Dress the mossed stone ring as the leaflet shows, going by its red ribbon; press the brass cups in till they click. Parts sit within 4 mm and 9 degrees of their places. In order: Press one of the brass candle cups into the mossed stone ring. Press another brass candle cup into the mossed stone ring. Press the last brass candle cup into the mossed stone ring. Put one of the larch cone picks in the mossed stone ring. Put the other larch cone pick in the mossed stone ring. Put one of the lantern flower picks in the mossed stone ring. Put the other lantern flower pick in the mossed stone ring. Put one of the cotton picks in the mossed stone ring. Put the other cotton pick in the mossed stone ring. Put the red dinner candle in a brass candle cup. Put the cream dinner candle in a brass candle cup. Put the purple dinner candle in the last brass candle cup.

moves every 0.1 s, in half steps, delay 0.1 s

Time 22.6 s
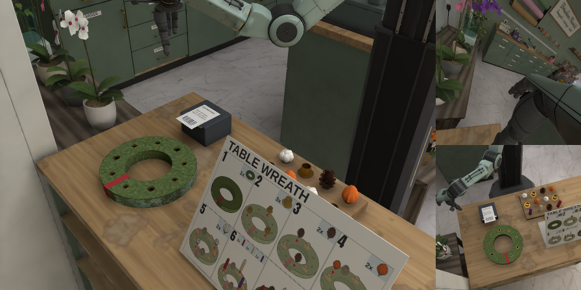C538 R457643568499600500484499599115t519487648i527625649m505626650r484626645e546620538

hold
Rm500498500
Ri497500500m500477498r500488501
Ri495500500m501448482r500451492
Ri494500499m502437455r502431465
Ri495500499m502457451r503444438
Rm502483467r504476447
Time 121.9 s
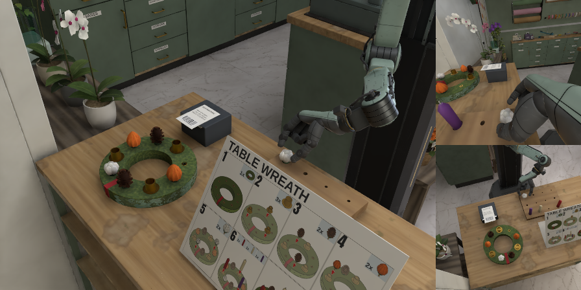C538 R547688481440576476462500593032t520521648i520592650m508552589r487548580e624650549

R500514500
R501504502
hold
hold
Rt500502500i500499500
Rt500505500i500495500
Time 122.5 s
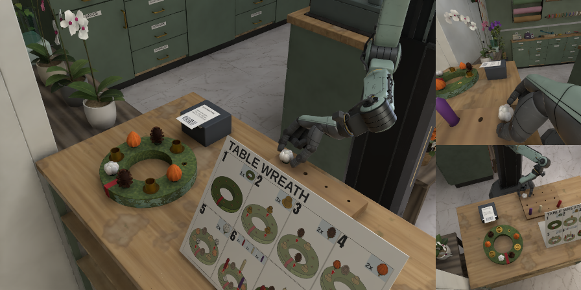C538 R548690482441577476462500592032t520521648i520591650m508552589r487548580e624650550

hold
Rt500504500i500496500
Rt499503500i500496500
Rt499503500i500496500
Rt500504500i500496500
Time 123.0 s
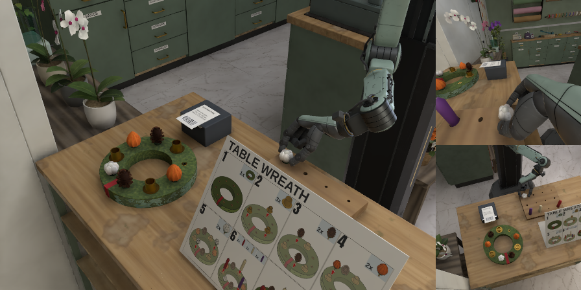C538 R547690482441577476462500592022t519527649i520585650m508552589r487548580e624650550

Rt500504500i500499500
Rt500502500i500497500
Rt501505499i501493499m500500498r500500498
Rt501509498i502489498m500500496r500500496
Ri501490498
R500496500t500511498i501489498m500500496r500500496
R500484500m500500496r500500497
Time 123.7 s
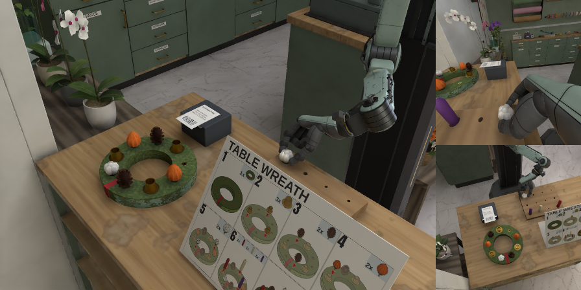C538 R547690482441577476462500592019t520529649i520583650m508552585r487548576e624650550

R497470500m500500496r500500497
R482460499m500500496r500501497
R462456497500502500500
R434462494500506500500t502510498m500500496r500501497
R413472494500508500500
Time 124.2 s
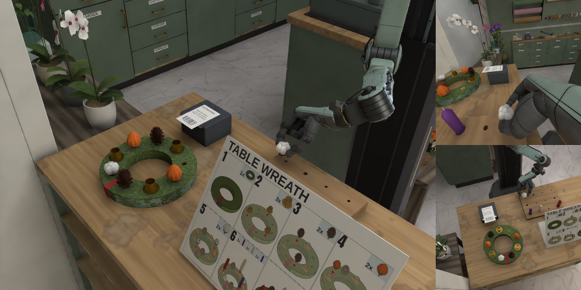C538 R541680481441577476463500593019t519529649i520583650m508552579r487549571e623651544

R401480492501508502500m500501498r500501497
R397484493500508503500
R395488495500508503500
R395492495501508502500t500511498m500501499r500501499
R396496492500508500500
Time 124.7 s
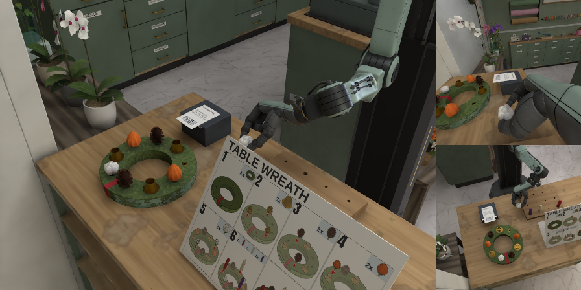C538 R513676480439577481470500595020t520529649i520583650m508553576r486551568e611650527

R396498492500508500500
R398502495501506502500
R403506494500506503500
R417512496498506501500
R434518494500506500500
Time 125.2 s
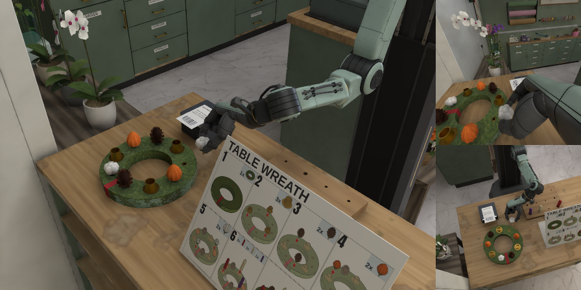C538 R485676479438577485476500597020t519529649i520583650m508554575r486551567e593645514

R458524496
R477526498
R492516499
hold
hold
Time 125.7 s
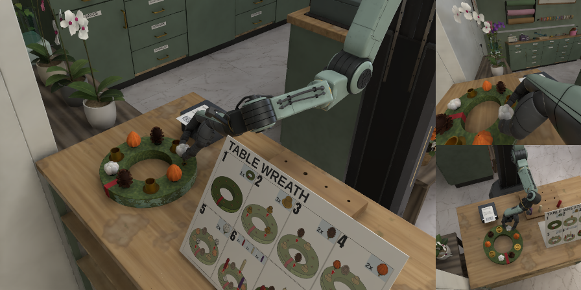C538 R476681478437577486478500598020t519529649i520583650m508554575r486551567e588643511

hold
R502506499
R502510499
R500510500
R500510500
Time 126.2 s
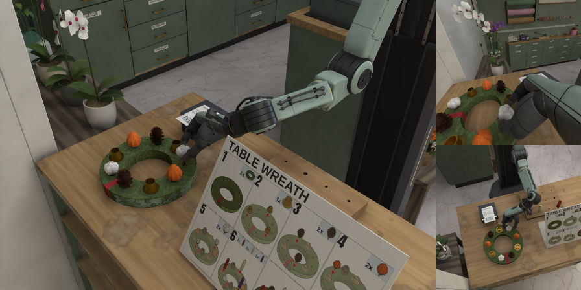C538 R476683478437577486478500598020t519529649i520583650m508554575r486551567e589643511

R500512500
R500514500
R500516500
R500516500
R501514502
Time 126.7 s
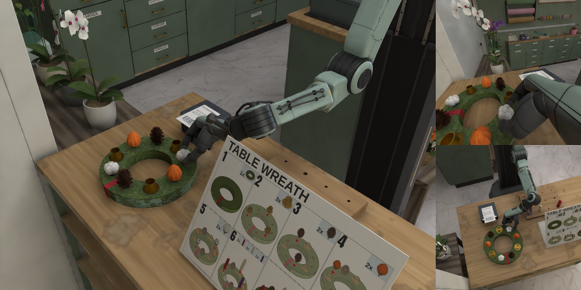C538 R476687478437577486478500598020t519529649i520583650m508554575r486551567e588643511

R501510502
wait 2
Rt501508498i501492498
R500500500t500503500i500497500
R500498500t500499500i500501500
hold
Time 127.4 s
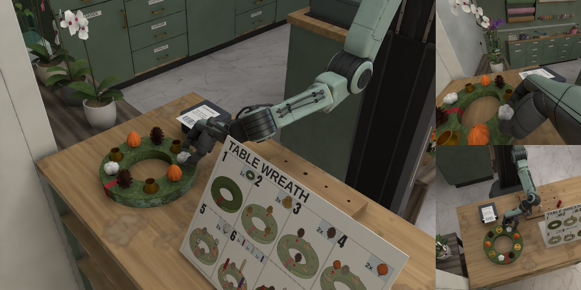C538 R477688478437577486478500598022t519528649i520584651m508554575r486551567e589643512

Rt500499500i500501500
R499498498
R499496498t500497500i500503500
R500494500t500494500i500506500m500499504r500499504
R501484502m500498508r500498506
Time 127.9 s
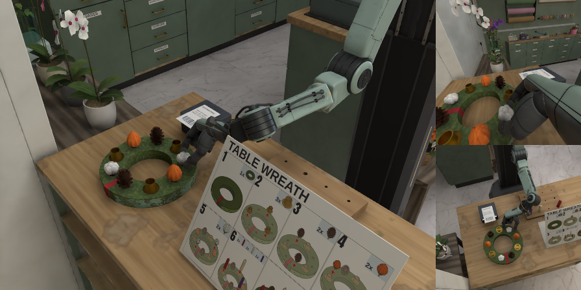C538 R476687478437577486478500598027t519524649i520588650m508554576r487551568e588643511

R503474500m500498509r500499507
R506464495500498500500t501499500m499500507r500499507
R516456487498494501500m499501506r500499506
R534452478498486501500r500499504
R549454465498480501500
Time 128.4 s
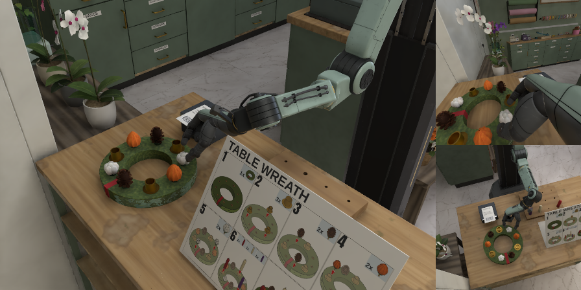C538 R480677475438576482472501596031t520521649i520591651m508552588r487549579e592644513

R563462457498476504500r500500501
R571468451498472504500
R575474447497468503500m500500501
R575480447497468503500
R577484445497468503500
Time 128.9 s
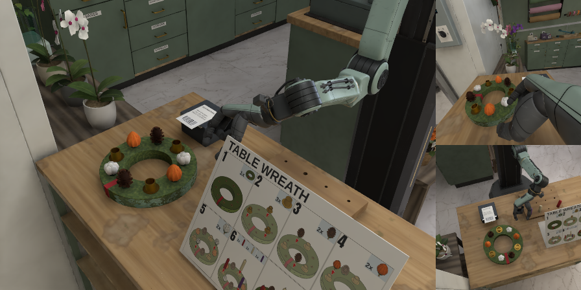C538 R500668461443574464448501585031t520521649i520591651m508552589r487549580e605649520

R576486444497466503500
R576490444497466503500
R576494444495466504500
R578496444495466504500
R578496444496466501500
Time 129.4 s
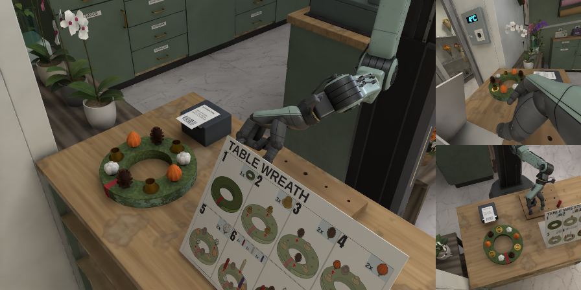C538 R522665444455571446424501565031t520521649i520591651m508552589r487549580e615651529

R577498443496466501500
R574502442497468503500
R576504444497468503500
R574506445496468501500
R565508450496470501500
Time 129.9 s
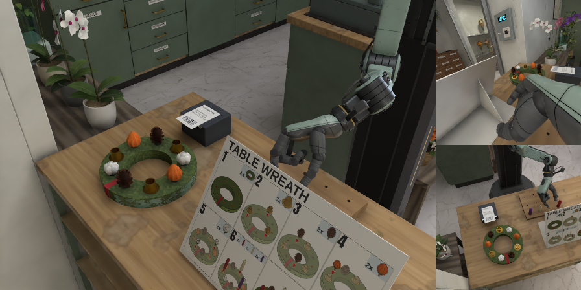C538 R544665428472569434408500540031t520521649i520591651m508552589r487549580e619651535

R556510457496474501500
R543514468498480501500
R531518475498484501500
R517512486
hold
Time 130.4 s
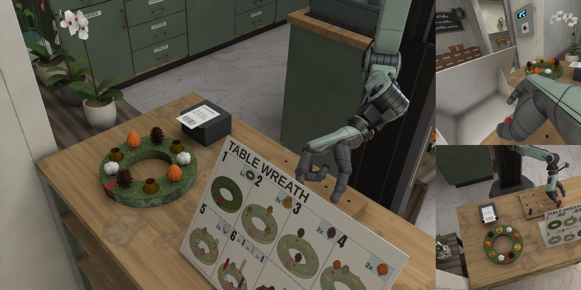C538 R555668420482568429403499524031t520521649i520591651m508552589r487549580e620651537

hold
hold
R500520500t500504500i500495500
R500540500t500505500i500493500
R500550500t500505500i500493500
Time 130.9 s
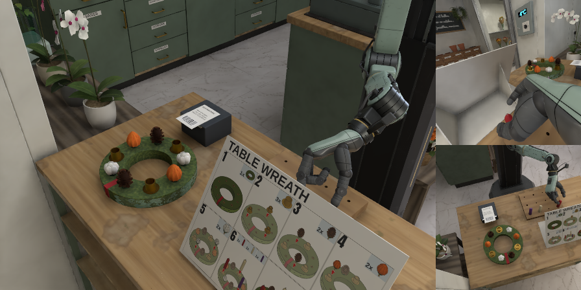C538 R555673420482568428403500524026t520524649i520587651m508552589r487549580e620651538

R500550500t500504500
R500542500t500502500i500496499
R501530502t500506499i501493498m500500498r500500498
R501514502t500502500i500500499m501500500r500500501
Ri499502500m500500501r500500501
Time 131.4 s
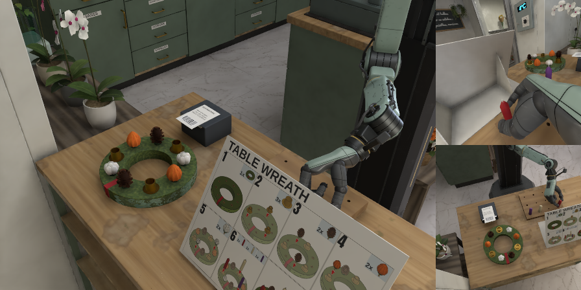C538 R555682420482567428403500524017t520530648i521580649m508552588r487549579e620651539

Ri499503501
hold
Rt500502500
Rt500506500i501496500
Ri501495500
Rt499505500i500495500
Rt500504500i500495500
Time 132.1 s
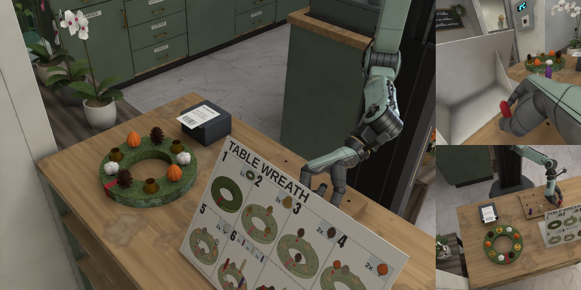C538 R555682420482567428403500524012t520535649i521579650m508552590r487549580e620651539

Rt500504500i500495500
Rt500505500i501494500
Rt500501500i500498500
Rt500504498i500495498m500500499r500500499
Rt501508497i501492497m500500496r500500496
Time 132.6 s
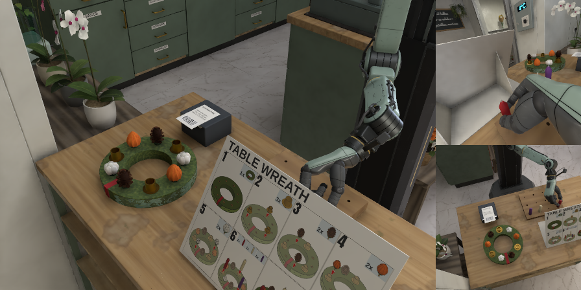C538 R555682420482567428403500524007t520538649i521575651m508552590r487549580e620651539

R500498500t501511497i502490497
R499486498m500500496r500500496
R497470500m500500496r500500497
R493454503m500500496r500500497
R483444508500502500500m500500496r500501497
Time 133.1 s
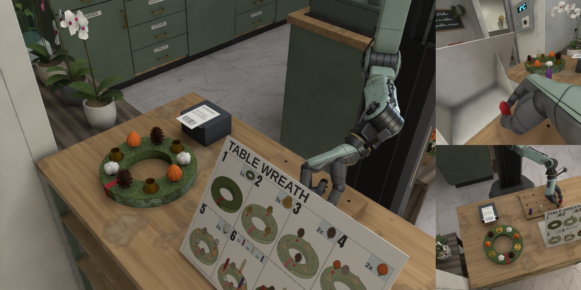C538 R555678420482568428403500524005t519539648i521574650m508553583r487549574e620651538

R461444521500506500500
R437450533500510500500m500500496r500501497
R422460540500512500500
R416468542500512500500m500500497r500501497
R414472544500512500500m500501498
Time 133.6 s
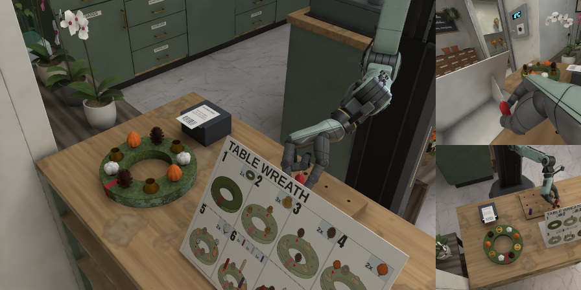C538 R539664428477568430405500531005t519539648i521574650m508553578r487550570e619651536

R413476545501514502500
R411482546501514502500m500501499r500501499
R413486545500514500500
R411486546498514501500
R410488545500514503500
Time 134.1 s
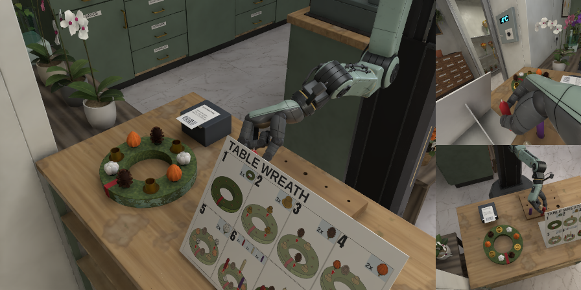C538 R515659441470568433409501542006t519539648i521574650m508554576r486552568e613651530

R410490545501516502500
R411492546501516502500
R411494546501514502500
R411496546500514500500
R408496546500514500500
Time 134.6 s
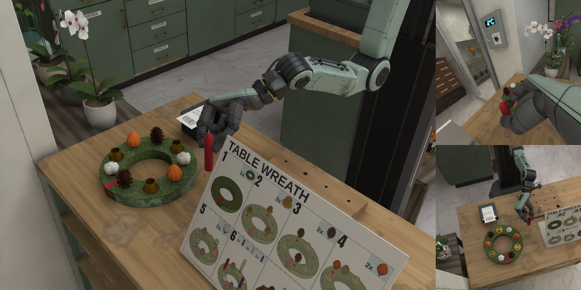C538 R489656454461567437415500553006t519539648i521574650m508554576r486552568e602649525

R408498546501516502500t503509497
R411500546501516502500
R411500546500514500500
R410502545500514500500
R412504543501514502500
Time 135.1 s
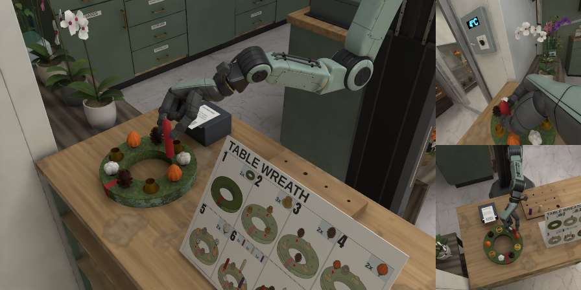C538 R463656468454567443423501563006t521539648i521574650m508554576r486552568e587644521

R412508543501514502500
R413510545500514500500
R414514544500514500500
R419516540501514502500t500509498i501491497
R431520533501512502500
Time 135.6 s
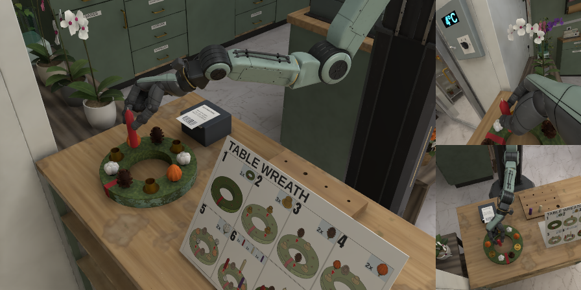C538 R439659480447567449431500572006t521539648i521574650m508554576r486552568e570636519

R446524526501510502500
R467528516
R485528507500504500500
R496518501
hold
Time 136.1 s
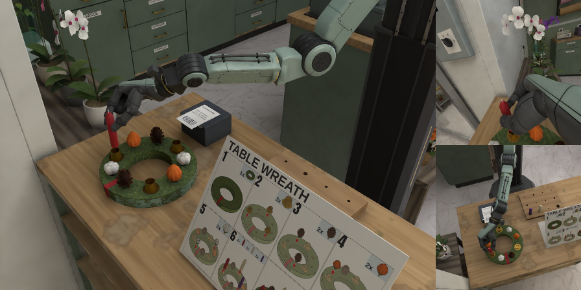C538 R428666486444567452435500576006t520539648i521574650m508554576r486552568e564632519

hold
hold
hold
R502506499
R502510499
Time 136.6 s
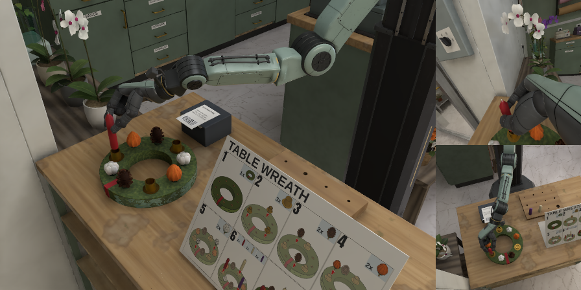C538 R428667486444567452436500577006t520539648i521574650m508554576r486552568e564632519

R502512499
R500510500
R500514500
R500518500
R500518500
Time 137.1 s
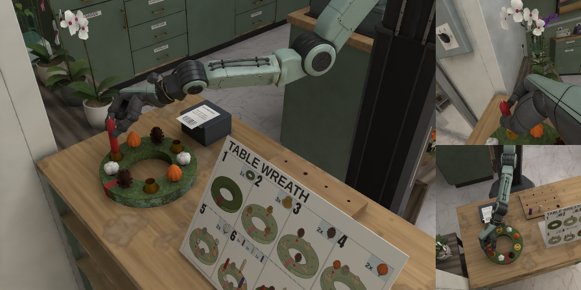C538 R428671486444567452436500577006t520539648i521574650m508554576r486552568e564632519

R500516500
R500514500
R500512500
hold
hold
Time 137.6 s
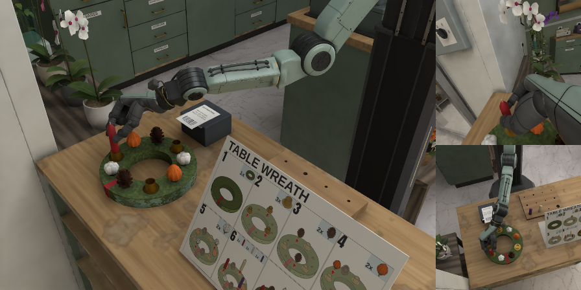C538 R428674486444567452436500576006t520539648i521574650m508554576r486552568e563632519

hold
hold
Rt501505499i501495499
R500498500t501500500i500499500
Rt500499500i500501500
R500496500
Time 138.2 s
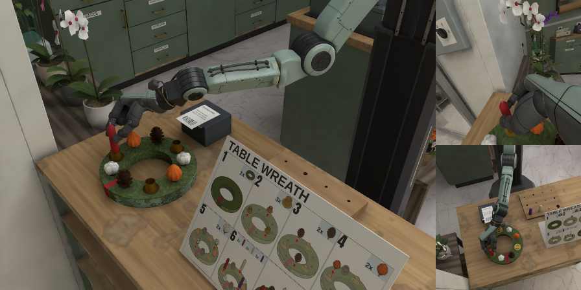C538 R428674486444567452436500577008t520537649i521575650m508554576r486552568e563632519

Rt500499500i500501500
R502492499i500501500
R502482499t500495500i499505500m500500501r500500501
R500472500t500493500i499507500m500501504r500498505
R500458500i499505500m500499508r500497508
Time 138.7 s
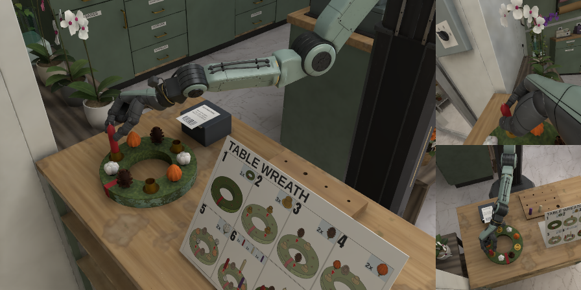C538 R428670486443567452436500577016t520532649i521581650m508554577r487551569e564632519

R504446499m500496507r500497508
R526442491m500499507r500499506
R552448481502498499500m500500506r500500504
R576464470502496499500m500501504
R591482463502496499500
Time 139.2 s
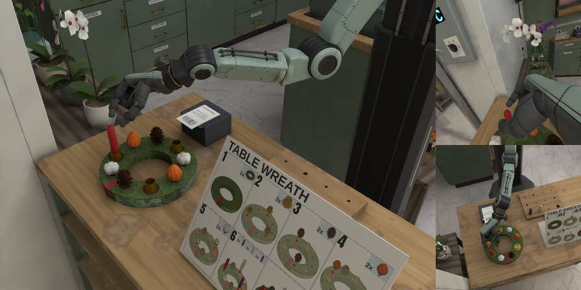C538 R438656482444568452435500576019t520530649i520583650m508552588r487548579e571637519

R598494462m500500501
R598498462502496499500
R596502463503496497500
R596506463502496496500
R598508462500496497500
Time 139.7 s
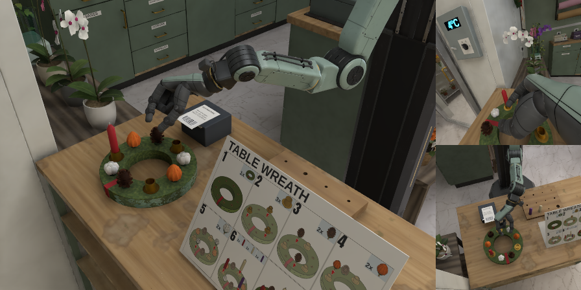C538 R465655472447570452433499574019t520530649i520583650m508552589r487548579e589645520

R598510462500496497500
R595510462500496497500
R595512462503496497500
R598514462503496497500
R598514462500496497500
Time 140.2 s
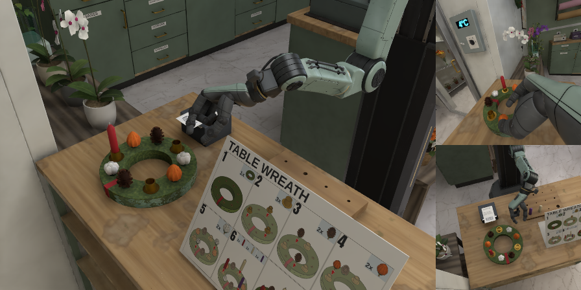C538 R492658461449571452431499572019t520530649i520583650m508552589r487548579e605649524

R596516463500496497500
R595518462502496496500
R595520462
R593522463502496499500
R584522468502496499500
